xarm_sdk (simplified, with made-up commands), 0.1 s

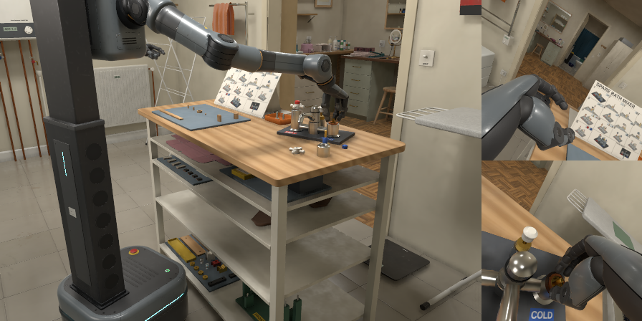R 536 -657 936, -2 0 -100, 95 -32 -2, 27, tips 17 24 124, 25 66 125, 6 70 124, -13 40 64. L 587 358 1109, 19 -91 -38, -98 -21 0, 19, tips 17 -22 124, 26 -71 125, 6 -44 75, -13 -40 67. Base. Camera -808 -1314 1288, 73 60 -34, 63 -78 -1
right.set_servo_cartesian([536.2, -657.5, 936.2, -179.1, 0.4, 71.5])
right.set_gripper_position(238)
right.move_thumb(17.0, 24.4, 123.5)
right.move_index(25.2, 65.8, 125.1)
right.move_middle(5.6, 69.8, 124.5)
right.move_ring(-13.2, 40.5, 64.5)
left.set_servo_cartesian([587.2, 358.0, 1108.8, -179.9, -67.8, -78.2])
left.set_gripper_position(170)
left.move_thumb(16.5, -21.6, 123.7)
left.move_index(25.7, -71.1, 125.0)
left.move_middle(5.6, -43.5, 74.9)
left.move_ring(-13.1, -40.3, 66.7)
base.move(0.0, 0.0, 0.0)

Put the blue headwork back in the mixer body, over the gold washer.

right.set_servo_cartesian([534.5, -658.4, 950.4, -179.1, 0.4, 71.5])
right.set_gripper_position(502)
right.move_thumb(16.9, 8.9, 123.7)
right.move_index(26.7, 83.1, 124.6)
right.move_middle(5.6, 83.9, 124.6)
right.move_ring(-13.3, 40.3, 65.8)
left.set_servo_cartesian([587.2, 358.1, 1108.7, -179.9, -67.8, -78.2])
left.move_thumb(16.7, -20.8, 123.5)
left.move_index(26.0, -71.6, 124.8)
left.move_middle(5.6, -43.5, 75.0)
left.move_ring(-13.2, -39.8, 66.3)
